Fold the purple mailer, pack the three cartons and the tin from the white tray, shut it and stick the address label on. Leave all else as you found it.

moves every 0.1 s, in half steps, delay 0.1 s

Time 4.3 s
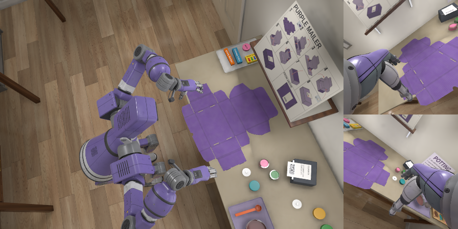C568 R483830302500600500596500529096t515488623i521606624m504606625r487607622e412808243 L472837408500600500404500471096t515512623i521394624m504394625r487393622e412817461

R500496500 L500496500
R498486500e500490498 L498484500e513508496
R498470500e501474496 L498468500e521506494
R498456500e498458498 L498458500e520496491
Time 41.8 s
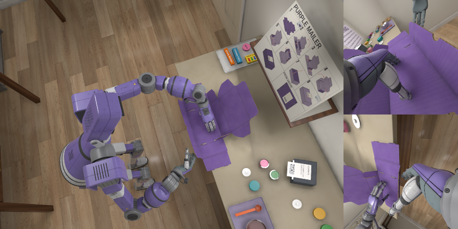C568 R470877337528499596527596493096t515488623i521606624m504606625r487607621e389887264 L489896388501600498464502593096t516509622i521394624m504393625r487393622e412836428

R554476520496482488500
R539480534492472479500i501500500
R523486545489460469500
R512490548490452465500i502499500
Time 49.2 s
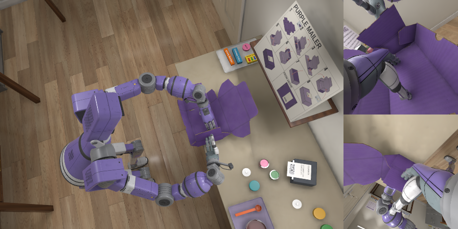C568 R497860354488483598498599517096t515488623i521605624m504607625r488607621e433865282 L489896388502600498465503594096t515510622i521394624m504394625r487393622e413836428

hold
hold
Rm500503499
hold
hold
Lt502498500
hold
Rm499501500
hold
hold
hold
Lt502498501
Rm500501501
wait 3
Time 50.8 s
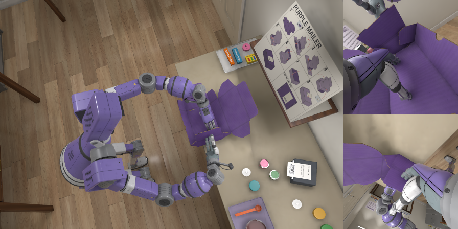C568 R497860354488483598498599517096t515488623i521605624m504607626r488607621e433865282 L489896388502600498465503594096t515510622i521394624m504394625r487393622e413836428

Rm500500499
hold
Lm500504502
hold
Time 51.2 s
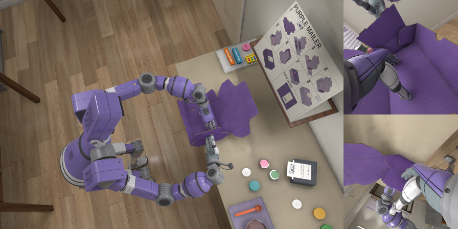C568 R497860354488483598498599517096t515488623i521605624m504607625r488607621e433865282 L489896388502600498465503594096t516510622i521394624m504394625r487393622e413836428

hold
hold
Rm500500501
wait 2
Rm500499500
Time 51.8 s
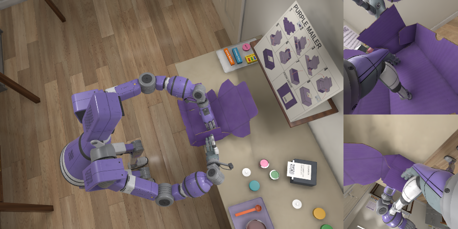C568 R497860354488483598498599517096t515488623i521605624m504607626r488607621e433865282 L489895388502600498465503594096t516510622i521394624m504394626r487393622e413836428

hold
Lm499503501
Lt503498500
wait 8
Lm500504500
hold
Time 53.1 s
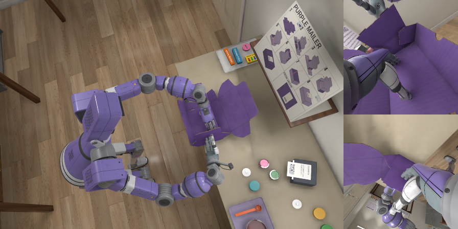C568 R497860354488483598498599517096t515488623i521605624m504606625r488607621e433865282 L489896388502600498465503594096t516509622i521394624m504393625r487393622e413836428

hold
Rm501500500
Lm500504502
hold
hold
Rm500501500
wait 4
Rm499501499 Lm499505502
hold
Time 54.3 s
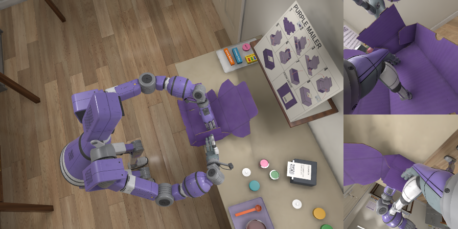C568 R497860354488483598498599517096t515488623i521605624m504606625r488607621e433865282 L489896388502600498465502594096t516509622i521394624m504393625r487393622e413836428

hold
hold
Rm500501500
Rm500501501
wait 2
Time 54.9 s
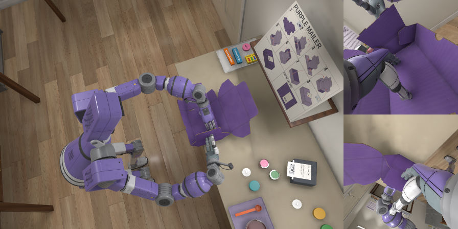C568 R497860354488483598498598517096t515488623i521605624m504606625r488607621e433865282 L489895388502600498465503594096t516509622i521394624m504394625r487393622e413836428

hold
Lm500504501
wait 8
Rm500501499
hold
hold
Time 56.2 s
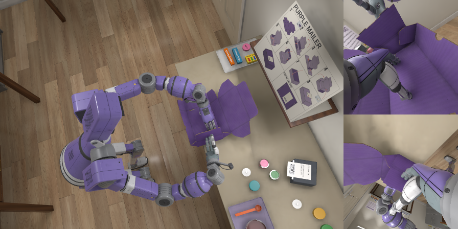C568 R497860354488483598498599517096t515488623i521605624m504606625r488607621e433865282 L489896388502600498465503594096t516509622i521394624m504394625r487393622e413836428

hold
R495510458497504491500 Lt502499501
R488520416495506484500
R485522398494506481500
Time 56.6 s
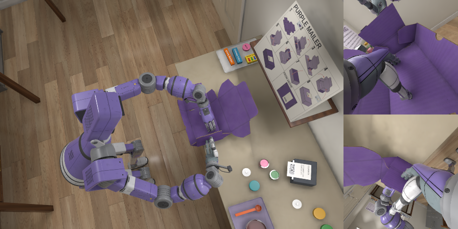C568 R495862345490486598504599515096t515488623i521605624m504607625r488607621e429867275 L489895388501600498465502594096t516510623i521394624m504394625r487393622e413836428

R481520403493506477500m500500501 L494512504
R457516420490504461500 L486476518t501498500
R429510441487504443500e403532424 L477436532503496503500e477458549
R408504467485502430500m500499500e385538435 L470418547503478505500t498502500m500499499e462444570
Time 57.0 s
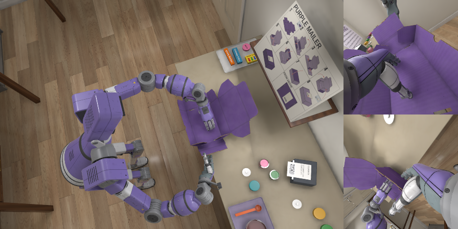C568 R485866328492497600534594505096t515488623i521605624m504607626r488607621e413872258 L487889392501600499464501593096t518508623i521394624m504397626r487393622e410832434

R399506488485500424500e373538452 L463432555502458507500t498504500m500497499
R394512495485500419500e356542470 L464456560503440509500m500497499
R394518495485500419500e342542492 L467474555503428511500
R398524498483498417500 L472484548503424511500
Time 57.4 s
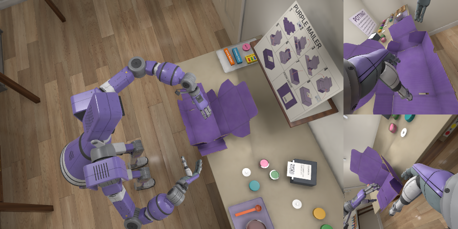C568 R463869326497515599581558494096t515488623i521605624m504606625r488607621e382881252 L479878404494600501429495570096t516512623i521394624m504394625r487393622e399821450

R402530504482494414500 L477482543503422511500
R417534517481484418500 L485484539503424511500
R431536530478474419500 L494484536504424512500
R447536546475462422500e470484490 L503484535504422512500e505460491
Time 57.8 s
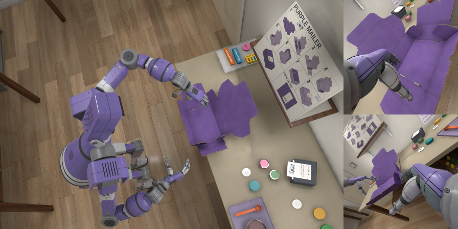C568 R444876330502532595600497499096t515488623i521605624m504606625r488607621e352881256 L475874414486599498403487519096t516512623i521394624m504394625r487393622e393813454

R462534557471456429500e521496488 L508484532503424509500e516464482
R471532562468452431500e550504489 L517484533505422510500
R479528563466450430500e566512497 L521486532504428512500
R486524563464448429500 L517490520502454507500
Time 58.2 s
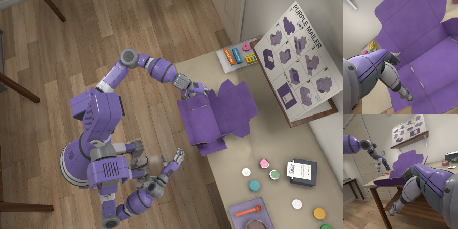C568 R438884342494556583579452538096t515488623i521605624m504606625r488607621e361882254 L478871420481598492409480464096t516512623i521394624m504394625r487393622e398806449

R491520560466450432500 L506498506501484503500
R496516562467450432500 L500500500
R502512564467452432500
R507510568468452432500
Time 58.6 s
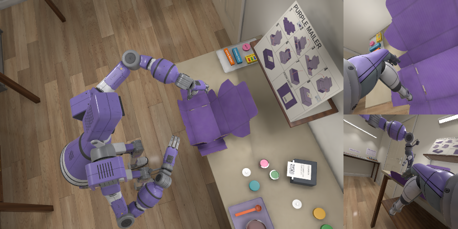C568 R437889355501577564529439574096t515488623i521605624m504606625r488607621e381884256 L479870421481598491412479457096t516512623i521394624m504394625r487393622e399806447

R511508575470456437500
R517516588477470455500e581518579
R519524595489486477500e552526591
R519530597496494492500e535524592
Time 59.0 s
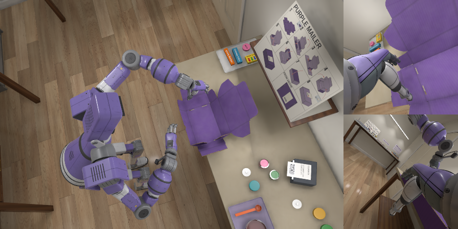C568 R441893374515585551491450586096t515488623i521605624m504606625r488607621e399887271 L479870421481598491412479458096t516512623i521394624m504394625r487393622e399806447

R517532588e521520583
R512520554
R504506518
hold
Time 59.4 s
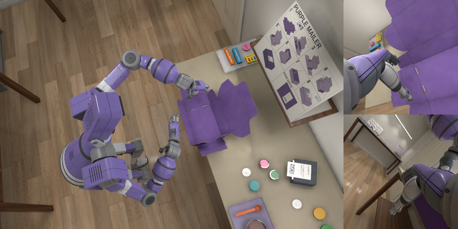C568 R444897386515585551490450586096t515488623i521605624m504606625r488607621e403890283 L479871421481598491412479458096t516512623i521394624m504394625r487393622e399806447

hold
R500500500500500500500
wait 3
R501500498
hold
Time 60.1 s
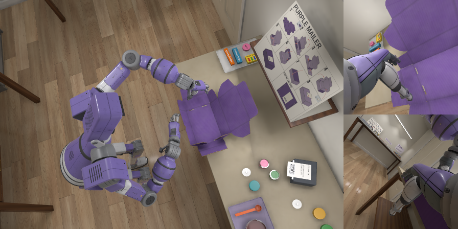C568 R444897386515585551490450586096t515488623i521605624m504606625r488607621e403890283 L479870421481598491412479458096t516512623i521394624m504394625r487393622e399806447

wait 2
Lt500501500i500499500
Lt500506498i500493497m500496498r500499499
Lt499514493i500486492m500489493r500492496
Lt501519488i500479486m500483489r500484490
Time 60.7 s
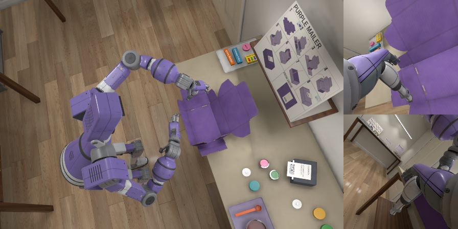C568 R444897386515585551490450586096t515488623i521605624m504606625r488607621e403890282 L479870421481598491412479458096t515519620i521388622m504389622r487391620e399806447

Lt500516487m500484488r500482488
Lt500510491i500490490r500489491
Lt497505495i500496494m500492494r500493494
Lt499502498r500495495
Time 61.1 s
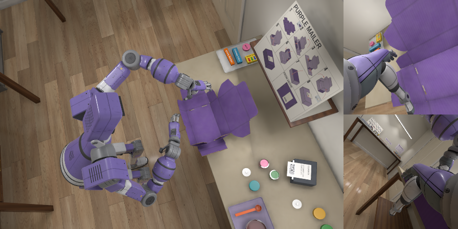C568 R444897386515585551490450586096t515488623i521605624m504606625r488607621e403890282 L479870421481598491412479458096t515535608i521371608m504373610r487373608e399806447

hold
R501500503 L506508502
R506498506500502500500 L519526506
R508496507 L528538509
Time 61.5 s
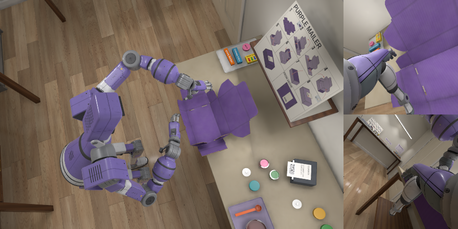C568 R445897386515585551490450586096t515488623i521605624m504606625r488607621e403890283 L481873422481598491412479458096t515536607i521370607m504370608r487370604e400807446

L530542510501502498500t500500499
R502498501 L528538509
L522536509
L519532506
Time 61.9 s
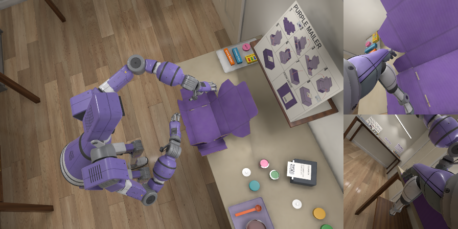C568 R445896387515585551491450586096t515488623i521605624m504606625r488607621e404890284 L487881424481598491411479459096t515536606i521370607m504370608r487370604e405813443

L517532506
L512526502
L506514502
L502502501
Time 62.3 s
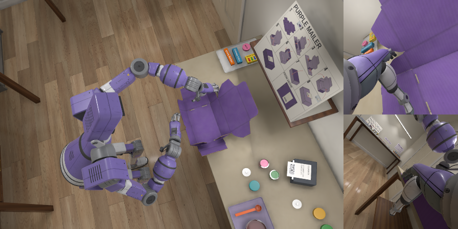C568 R446896387515585551491450586096t515488623i521605624m504606625r488607621e404890284 L490887424481598491411479458096t515536606i521370607m504370608r487370604e407817441

hold
hold
R506496502 L490496492
R511492504 L482492486e491482510
R515490505 L478488484
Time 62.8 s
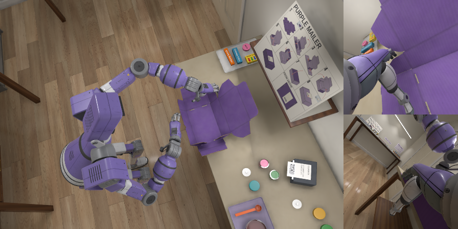C568 R446896387515585551491450586096t515488623i521605624m504606625r488607621e405889284 L488886423482598491411480458096t515536606i521370607m504370608r487370604e406816442

R517492506 L477486482
R517494506 L473488485
R515492505 L472490489
R515494505 L470492490i499501501
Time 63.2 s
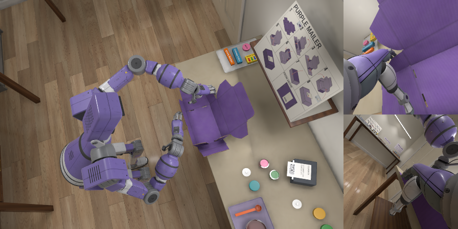C568 R450894388515585551491450586096t515488623i521605624m504606625r488607621e408888286 L483883420482598491411480458096t515536606i521369606m504369608r487370604e402812445

R517496506r499500500 L470494490
R517496506 L470498490i500502502
R518496504 L471502493i500503503
R512498502r498501500 L481510494502500494500
